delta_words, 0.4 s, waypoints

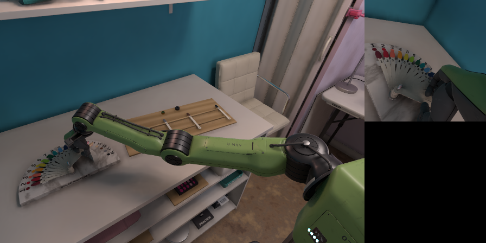R -347 608 524, 9 100 -3, -87 10 48, 6, tips 17 31 107, 18 61 108, 6 43 72, -10 41 64. Base. Camera 659, 3 64 77, 100 -4 0

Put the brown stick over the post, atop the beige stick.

R up 4 away 1 tipaway 0 close 1t500501500i500501500m500500502r500500502 B500500500
